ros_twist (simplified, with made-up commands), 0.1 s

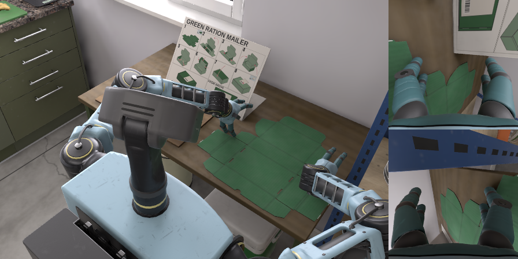R 680 -169 926, 83 -1 -56, -56 0 -83, 112, tips 19 -66 131, 19 65 132, -19 63 132, -19 -66 131. L 711 213 917, 68 -3 -74, 74 -4 68, 112, tips 19 66 131, 19 -64 132, -19 -61 133, -19 66 131. Base. Camera -209 -310 1815, 58 46 -68, 63 -77 1

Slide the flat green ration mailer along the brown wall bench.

right_twist: {linear: {x: -0.101, y: -0.031, z: -0.004}, angular: {x: -0.01, y: 0.28, z: 0.32}}
right_gripper: {position: 0.112}
right_thumb: {thumb_x: 0.000, thumb_y: 0.000, thumb_z: 0.000}
right_index: {index_x: 0.000, index_y: 0.000, index_z: 0.000}
right_middle: {middle_x: 0.000, middle_y: 0.020, middle_z: -0.004}
right_ring: {ring_x: 0.000, ring_y: 0.000, ring_z: 0.000}
left_twist: {linear: {x: -0.114, y: -0.043, z: -0.026}, angular: {x: 0.06, y: 0.60, z: 0.04}}
left_gripper: {position: 0.112}
left_thumb: {thumb_x: 0.000, thumb_y: 0.000, thumb_z: 0.000}
left_index: {index_x: 0.000, index_y: 0.000, index_z: 0.000}
left_middle: {middle_x: 0.000, middle_y: 0.000, middle_z: 0.000}
left_ring: {ring_x: 0.000, ring_y: 0.000, ring_z: 0.000}
cmd_vel: {linear: {x: 0.000, y: 0.000}, angular: {z: 0.00}}
